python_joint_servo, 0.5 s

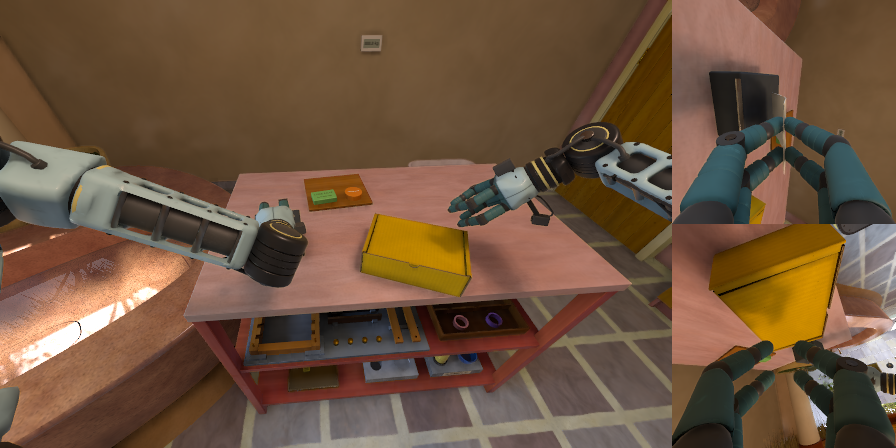R joints 100 42 -101 61 -40 72 36, 609 -176 168, 9 69 -72, -92 33 20, 21, tips 19 -18 131, 19 18 131, -19 18 131, -19 -18 131. L joints 123 39 -129 130 -140 88 121, 530 209 158, 82 36 -46, 42 19 89, 0, tips 18 6 130, 19 -6 130, -19 -5 130, -19 7 130. Torso joints 623. Base. Head 10 41. Camera 137 14 511, 74 13 -66, 17 -99 0
right.servo_j([1.751, 0.730, -1.770, 1.070, -0.704, 1.257, 0.633])
right.gripper.move(0.021)
right.move_thumb(0.019, -0.018, 0.131)
right.move_index(0.019, 0.018, 0.131)
right.move_middle(-0.019, 0.018, 0.131)
right.move_ring(-0.019, -0.018, 0.131)
left.servo_j([2.141, 0.681, -2.252, 2.265, -2.449, 1.534, 2.112])
left.gripper.move(0.000)
left.move_thumb(0.018, 0.006, 0.130)
left.move_index(0.019, -0.006, 0.130)
left.move_middle(-0.019, -0.005, 0.130)
left.move_ring(-0.019, 0.007, 0.130)
torso.move(0.623)
base.move(0.000, 0.000, 0.000)
head.move(0.171, 0.715)

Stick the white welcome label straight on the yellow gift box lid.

right.servo_j([1.752, 0.730, -1.770, 1.071, -0.705, 1.257, 0.635])
right.gripper.move(0.022)
right.move_thumb(0.019, -0.019, 0.132)
right.move_index(0.019, 0.019, 0.131)
right.move_middle(-0.019, 0.019, 0.131)
right.move_ring(-0.019, -0.019, 0.131)
left.servo_j([2.093, 0.396, -2.095, 2.093, -2.353, 1.495, 2.073])
left.move_thumb(0.018, -0.004, 0.126)
left.move_index(0.019, 0.007, 0.123)
left.move_middle(-0.019, 0.008, 0.124)
left.move_ring(-0.019, -0.007, 0.124)
